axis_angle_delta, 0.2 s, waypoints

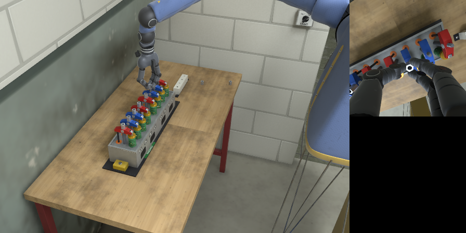R 917 -231 221, -1 0 -100, -45 -89 1, 3, tips 0 -14 176, 15 13 178, -15 11 178. Base. Camera 251 1156 1162, 29 -75 -60, -93 -36 0

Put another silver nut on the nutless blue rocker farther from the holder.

position: 0.0 -0.1 -1.0; rotation: -0.81 0.12 -0.57 0.1; gripper: 0.0; thumb: 0.0 0.9 -0.3; index: 0.0 -0.7 -0.3; middle: 0.0 -0.7 -0.3
base: 0.0 0.0 0.0
